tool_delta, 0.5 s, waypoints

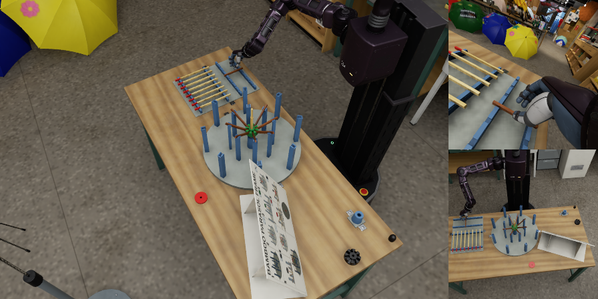R -20 1259 1444, -30 94 -17, -48 0 87, 14, tips 13 26 104, 20 53 106, 6 53 106, -8 34 55, -18 33 50. Base. Camera 1310, -5 81 59, 100 6 0

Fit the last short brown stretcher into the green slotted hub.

R491503533500500501499t500499500m500500500r500500499l501500499 B500500500
